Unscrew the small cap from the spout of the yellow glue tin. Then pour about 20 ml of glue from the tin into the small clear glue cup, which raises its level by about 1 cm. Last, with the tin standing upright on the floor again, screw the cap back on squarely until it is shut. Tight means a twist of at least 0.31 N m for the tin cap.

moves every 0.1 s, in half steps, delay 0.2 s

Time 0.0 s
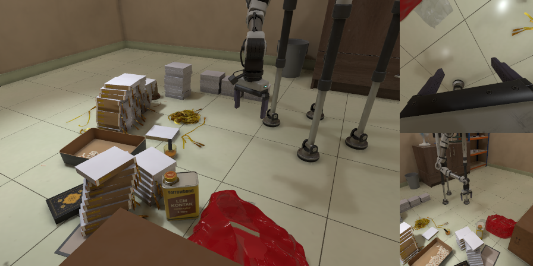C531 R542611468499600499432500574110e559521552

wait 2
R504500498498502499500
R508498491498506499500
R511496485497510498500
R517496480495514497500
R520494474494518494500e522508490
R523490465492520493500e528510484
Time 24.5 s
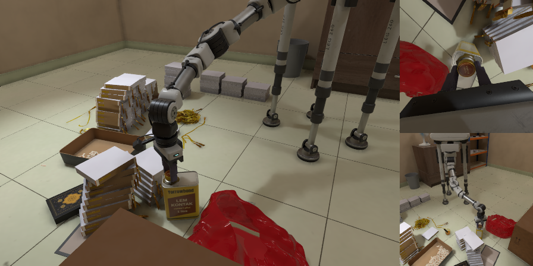C531 R470637411500600500443500582038e509552489

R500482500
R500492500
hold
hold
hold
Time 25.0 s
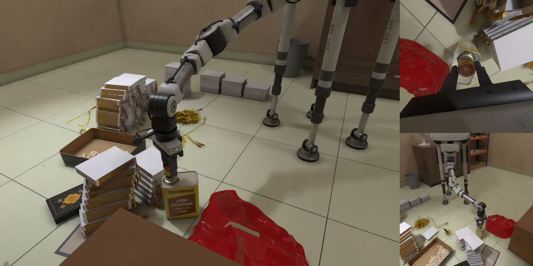C531 R470633411500600500443500582039e508551490

hold
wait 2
R512494512500502500490
R524488526500502500490
R540494542500504500490
R556504558500506500500e486526584
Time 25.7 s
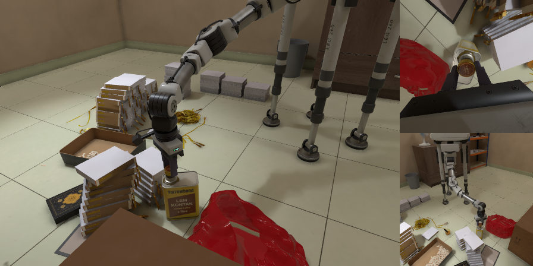C531 R472632413500600500444500583038e506552495

R570508571501508498500
R575508578501510498500
R579512579501510498500
R579516579501510498500
R574532576501510498500
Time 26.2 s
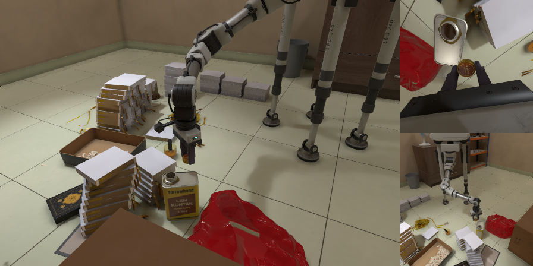C531 R488633430499600499450500586038e505561520

R566554569501512498500
R550580550501512498500
R531596530501510498500
R514606513502508501500
R504604505502508501500
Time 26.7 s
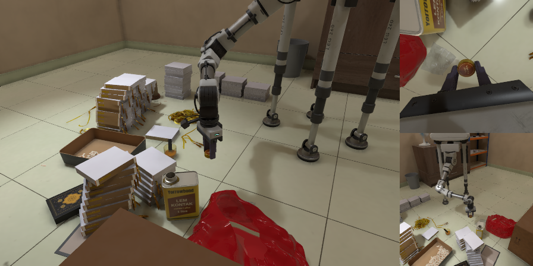C531 R504647447500600500458500591038e514572535

R502594501500506500500
R500582500499506502500e510512476
R502570501499504502500e502504476
R499556502499504502500e500500477
R500542500e498498480
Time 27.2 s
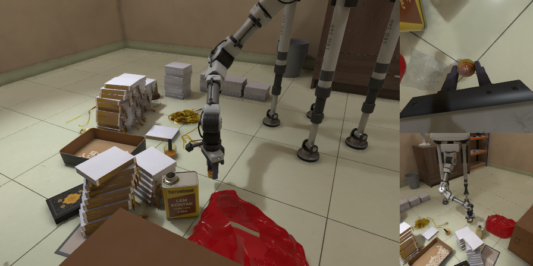C531 R505672448500600501464500593038e519577528

R499530502500502500500e496496484
R499516502e496498491
hold
hold
hold
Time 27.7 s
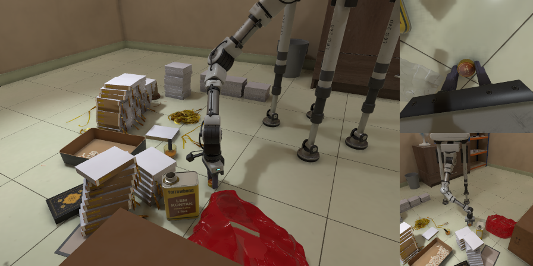C531 R505681448500600500466500594038e518577525

R500504500
R500506500
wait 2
R500502500500500500540
R500500500500500500540
R500498500500500500540
R500494500500500500540
R497478501499502506540
R496460500499504513540
R494438499498504520540
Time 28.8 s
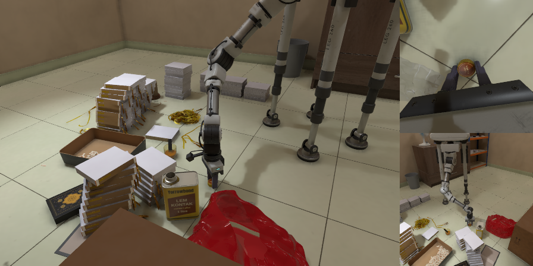C531 R505679448498600499466500594038e518576526

R492422498498506524540
R492408498497508529532
R494400494495508532500
R498406480494508534500
R502422464493510535500
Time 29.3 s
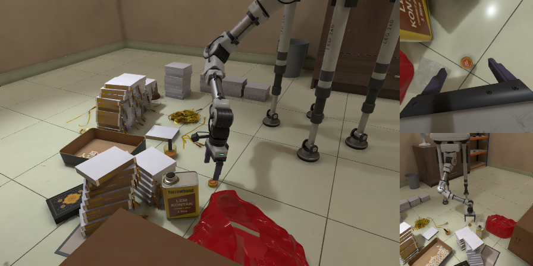C531 R503657447475597497472496596100e513571534

R510442443493510535500
R512460428492510537500
R503470423492508537500
R490474425493508535500
R478476431493506533500
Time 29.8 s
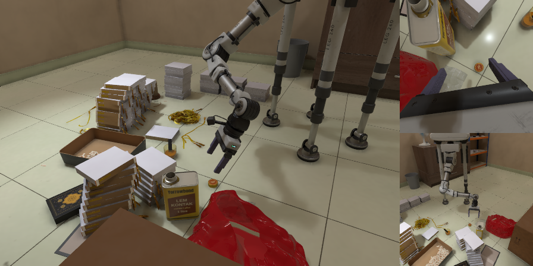C531 R505643433446584494482496598100e514572521

R470480441492506530500
R466482450492504525500
R469484459493502519500
R472488468495502516500
R480490475496502511500
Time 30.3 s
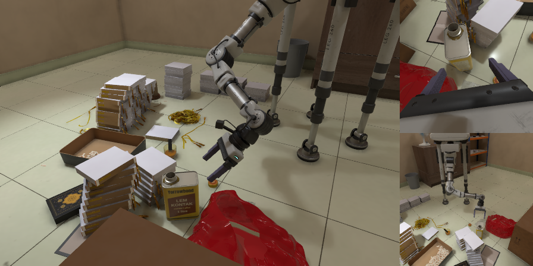C531 R498637417427567492488499599100e517571505

R490494485
R496498495498500503500
hold
R502500501500500500500
hold
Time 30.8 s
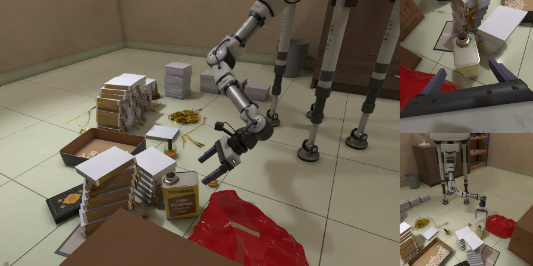C531 R495636414423563491489500599100e517571501

hold
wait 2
R482514499
R465528496
R452540495
R445546496500502500500
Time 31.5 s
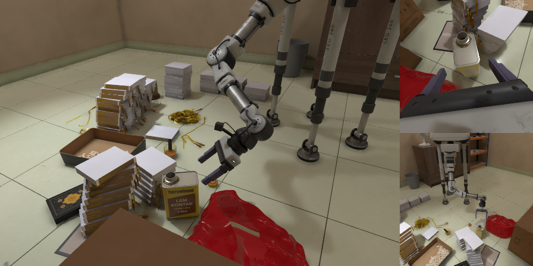C531 R493637414423563492489500599100e517571501

R444546497
R449542496
R459534495
R469526498
R482516499
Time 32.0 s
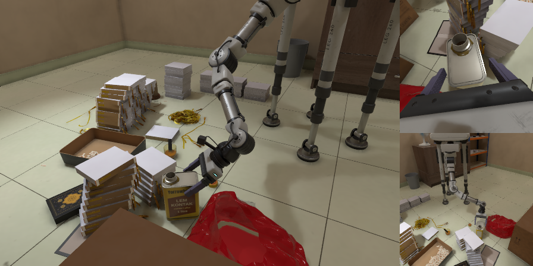C531 R479649412423563493490500600100e520571497

hold
hold
hold
hold
hold
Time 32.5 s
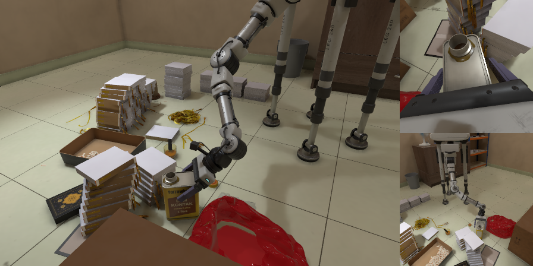C531 R476651412423563492490500600100e520571496

hold
hold
hold
hold
hold
hold
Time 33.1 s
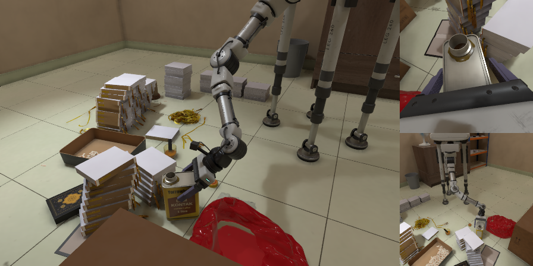C531 R476651412423563492490500600100e520571496

hold
R500500500500500500460
R500500500500500500460
R500500500500500500460
hold
R500500500500500500460
R500500500500500500460
R500500500500500500490
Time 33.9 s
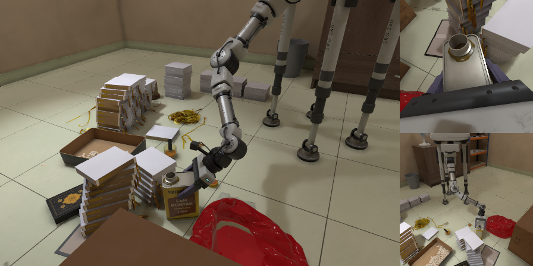C531 R476651412423563492490500599071e520571496

R500500500500500500490
R500488500500500500490
R502470501499500497500
R502444504500500496500
R507424511501500494500
R518422529502500489500e463478552
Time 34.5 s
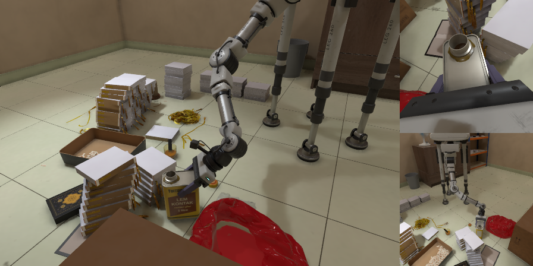C531 R476648412424564492490500599071e518570499

R532434553499500486500e467484573
R543456574500500484500e476496588
R552478586503500483500e489506591
R555494592503500483500e498508591
R557498593501500482500
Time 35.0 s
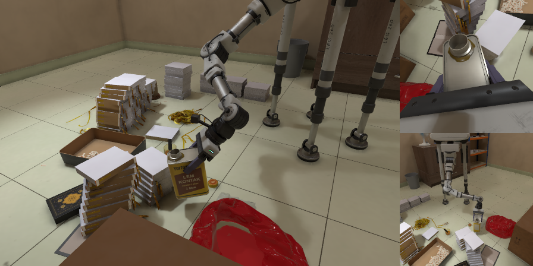C531 R484632425433573493489500599071e510568518

R551500595501502482500
R545500598503502483500
R529500600501500482500
R512500602502500480500
R489500602502502480500
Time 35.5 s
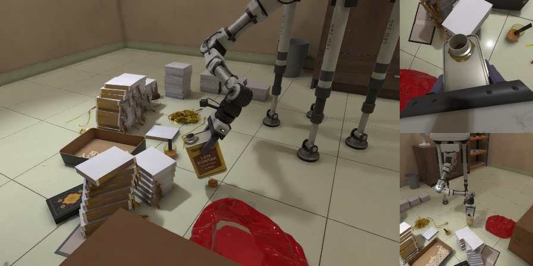C531 R497633451445583494489500599071e511567544

R469502597502502480500
R453500593501500482500
R445500591503500483500
R443498590503500483500e514452571
R442498587501500482500
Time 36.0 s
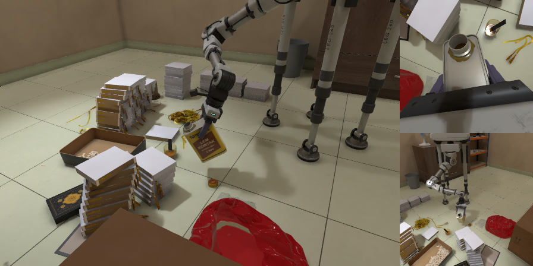C531 R490634476460592495489500599071e513555568

R446508584501500482500
R450522577501500482500
R465538556503500479500
R487550527503500474500
R501548505503500471500
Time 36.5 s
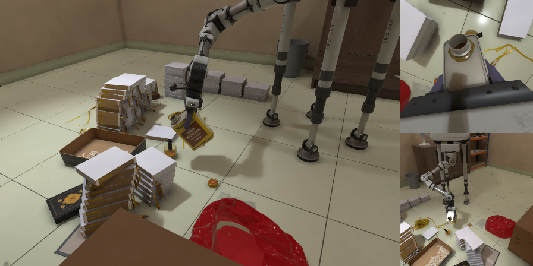C531 R476637498476597497489500599071e516546579

R504528500504500470500
R502510501503500471500
R501502498502500473500
R500502500502500476500
R500500500503500479500
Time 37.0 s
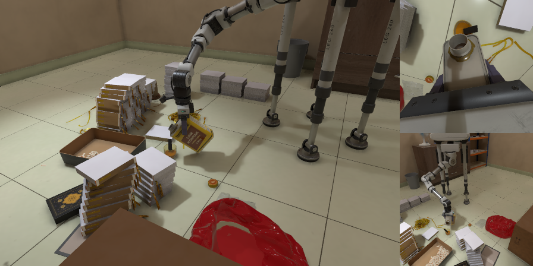C531 R476646500502600500490500599071e511548571

R500498500503500483500
R500498500501500487500
R500498500501500491500
hold
R500496500
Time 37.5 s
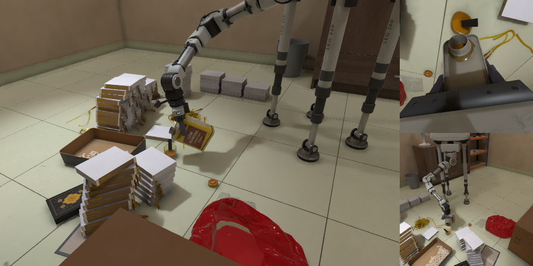C531 R476647500518598501490500599071e509549566

hold
hold
R500498500499500497500
hold
hold
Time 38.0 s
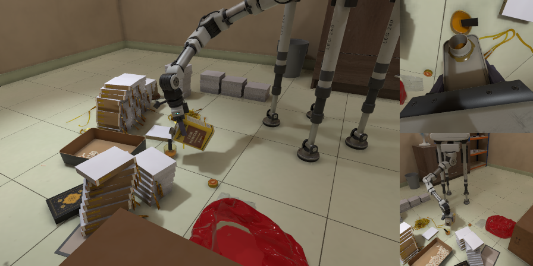C531 R476647500518598502490500599071e509549566

R500496500501500498500
hold
hold
R496498507501500494500
R494498510502500489500
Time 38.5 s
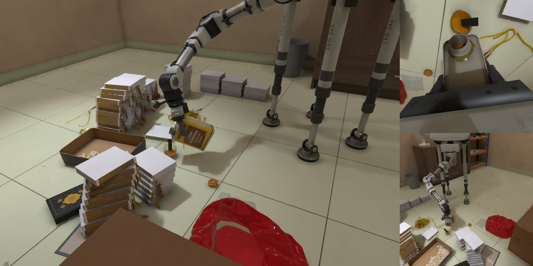C531 R476647500519598502490500599071e509549566

R495496509500500484500
R498496503502500480500
R497496501502500480500
R496498500502500480500
R496498500501500482500
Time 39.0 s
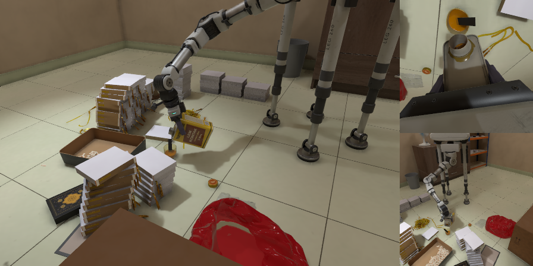C531 R475647501531595503490500599071e507551561

R496500500502500485500
R497500501503500488500
R498498499501500491500
R500498500
R500498500499500497500
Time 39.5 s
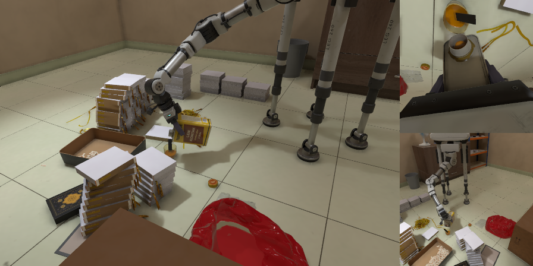C531 R474647501543590505490500599071e505552554

hold
hold
R500496500501500498500
hold
hold
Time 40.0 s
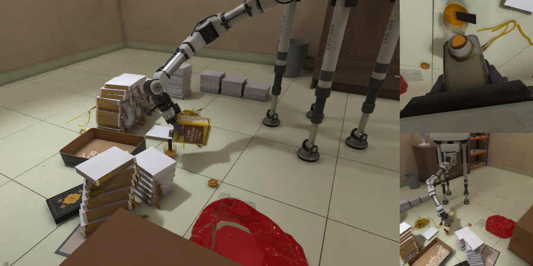C531 R474647501544590504490500599071e505553554

hold
hold
hold
hold
hold
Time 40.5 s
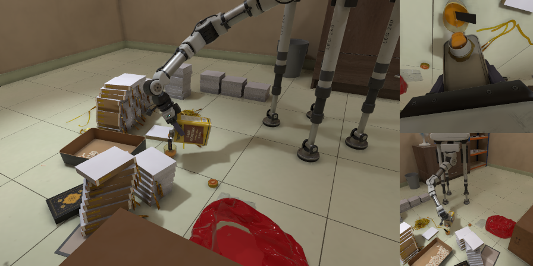C531 R474647501544590504490500599071e505553554

hold
hold
hold
hold
hold
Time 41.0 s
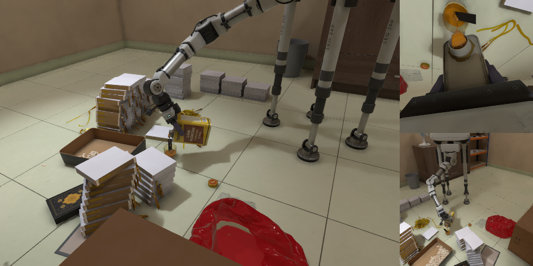C531 R474647501544590504490500599071e505553554

hold
hold
R500498500500500496500
hold
R500498500500500496500
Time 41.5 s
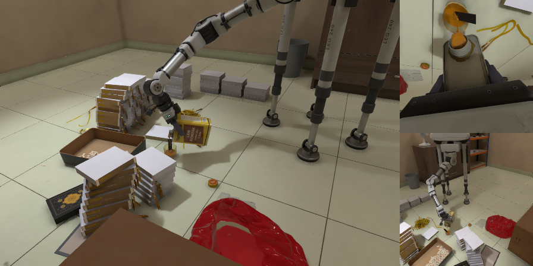C531 R474647501544590504490500599071e505553554

hold
hold
hold
hold
hold
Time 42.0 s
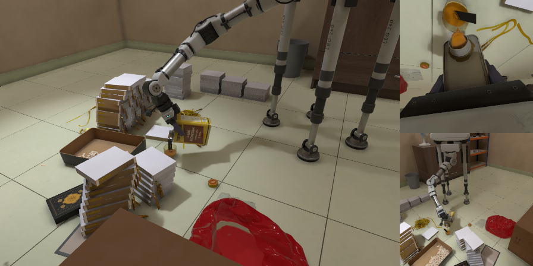C531 R474648501546589504490500599071e505553553

hold
hold
hold
hold
hold
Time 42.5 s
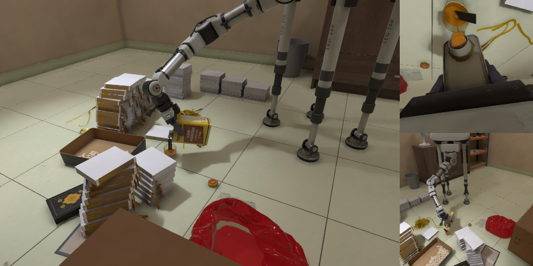C531 R474648501546589505490500599071e505553553

hold
hold
hold
hold
hold
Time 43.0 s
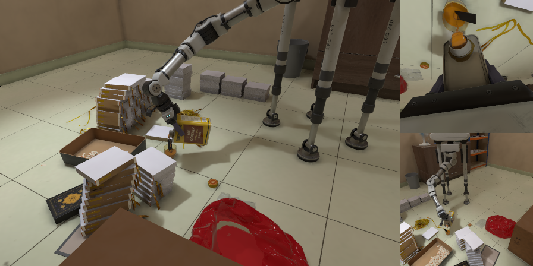C531 R474648501546589505490500599071e505553553

R498496499502500497500
hold
hold
hold
hold
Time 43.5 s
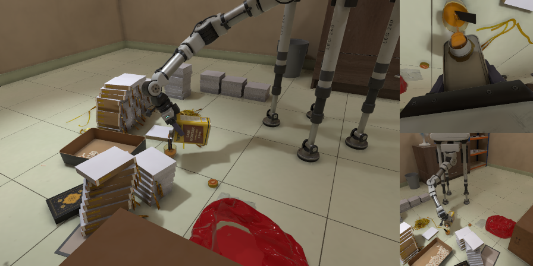C531 R474647501547588505490499599071e505553552

hold
hold
hold
hold
hold
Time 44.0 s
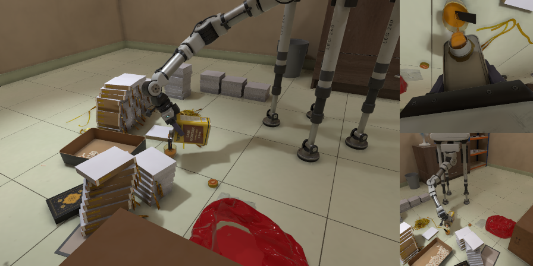C531 R474647501547588505490500599071e505553552

hold
R502496501497500512500
R506492501496500527500e514480559
R508492502496500530500e517476563
R506496501498500527500e513484545
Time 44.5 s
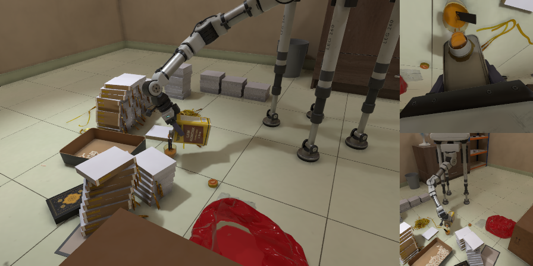C531 R474647501540592504490500599071e506551559

R503498499498500515500
hold
hold
hold
hold
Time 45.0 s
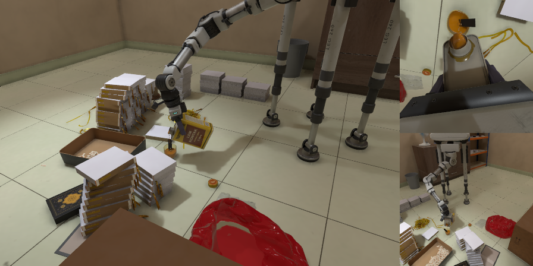C531 R475647502524597502489500599071e508549565

hold
R500496500
hold
hold
R500496500500500504500
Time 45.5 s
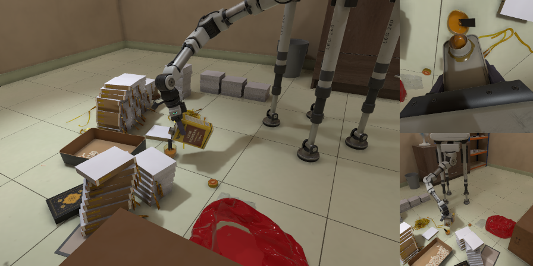C531 R475647501524597502489500599071e508549565

R500496500500500512500
R502496501499500518500
R502496501497500521500
R500494500497500526500
R500492500498500527500
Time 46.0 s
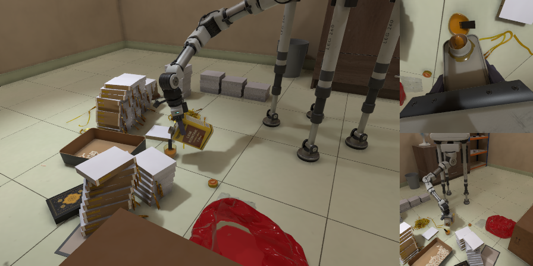C531 R475647502513599502489500599071e510548570

R500488500497500529500
R498482499497500529500
R498458496497500526500
R503438490498500524500
R520444465499500522500
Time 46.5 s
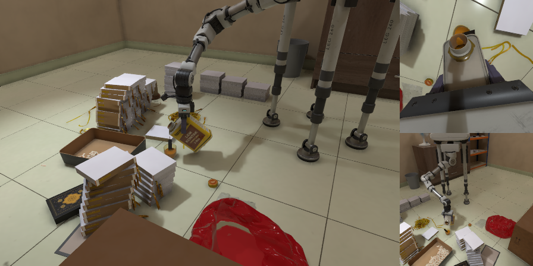C531 R474644501486599499489500599071e515546577

R540468435498500520500
R553486417498500515500
R558492413498500515500
R559496414498500515500
R557496415498500515500
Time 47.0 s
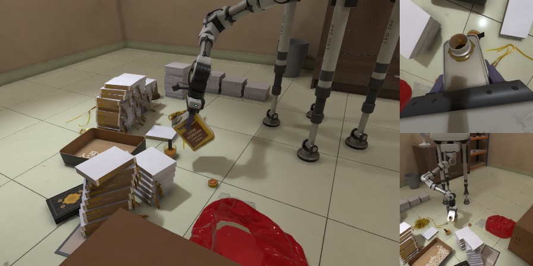C531 R483634488467594497490500599071e513550572

R551496412498500515500
R546496409498500515500e494552415
R530496404497500517500e496550407
R512496400499500518500e496540400
R489496399499500518500
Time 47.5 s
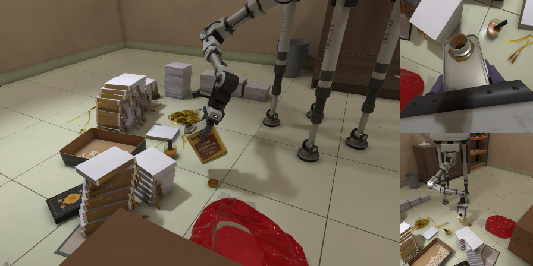C531 R496634464453588496490500600071e511563551

R472496401497500517500
R459496404497498517500
R450494406497498517500
R445494408499500518500
R444498409499500518500
